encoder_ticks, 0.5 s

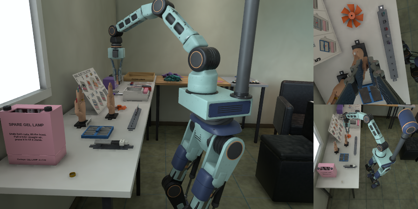R joints 69 45 17 70 -13 67 -122, 340 -522 1032, 0 0 -100, -94 34 0, 14. Torso joints 408. Base. Camera 544 894 1255, -30 -91 -27, -95 31 1
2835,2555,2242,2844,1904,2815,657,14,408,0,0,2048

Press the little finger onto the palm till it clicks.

2795,2658,2230,2742,1890,2810,674,0,408,0,0,2048
